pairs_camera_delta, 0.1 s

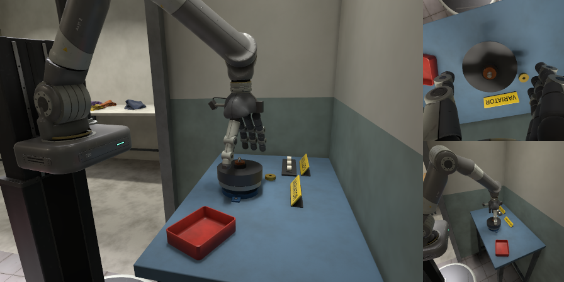R 90 32 783, 4 96 26, 53 -24 81, 152, tips 0 -93 176, 30 91 178, 0 90 178, -30 90 178. Base. Camera 361, -4 -96 -26

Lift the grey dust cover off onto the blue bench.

position x=-5 y=+34 z=+5 rotation rx=-0.2 ry=+1.7 rz=+0.9 thumb thumb_x=+0 thumb_y=-1 thumb_z=+0 index index_x=+0 index_y=+0 index_z=+0 middle middle_x=+0 middle_y=+0 middle_z=+0 ring ring_x=+0 ring_y=+0 ring_z=+0 | base forward=+0 left=+0 turn_left=+0.0
